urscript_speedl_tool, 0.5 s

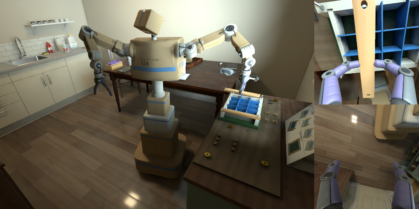R -468 565 1213, 0 100 0, 96 0 -29, 126, tips 0 -74 146, 0 74 147. L 585 573 1112, -1 100 0, -59 -1 -81, 28, tips 0 23 129, 0 -21 130. Base. Camera 713, -3 49 87, 100 6 0

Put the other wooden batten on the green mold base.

speedl(in_tool([0.000, 0.000, 0.000, 0.00, 0.00, 0.00]), a=5) # right
rq_move(0) # right
set_thumb([0.000, 0.000, 0.000]) # right
set_index([0.000, 0.000, 0.000]) # right
speedl(in_tool([0.050, -0.174, 0.031, 0.00, -0.01, -0.13]), a=5) # left
rq_move(228) # left
set_thumb([0.000, 0.000, 0.000]) # left
set_index([0.000, 0.000, 0.000]) # left
set_base([0.000, 0.000, 0.000])
